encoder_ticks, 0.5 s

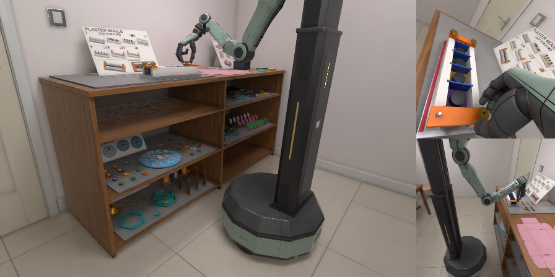R joints 2 23 104 32 -103 -43, 621 96 980, -1 1 -100, 57 82 0, 31, tips 20 31 149, 31 81 150, 8 81 150, -14 48 80. Torso joints 678. Base. Camera -508 1182 1045, 61 -71 -35, -75 -66 2
2072,2308,3236,2408,876,1561,31,20,31,149,31,81,150,8,81,150,-14,48,80,678,0,0,2048

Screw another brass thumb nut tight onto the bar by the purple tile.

2071,2306,3239,2405,878,1566,21,20,37,149,31,76,150,8,77,149,-14,48,80,678,0,0,2048
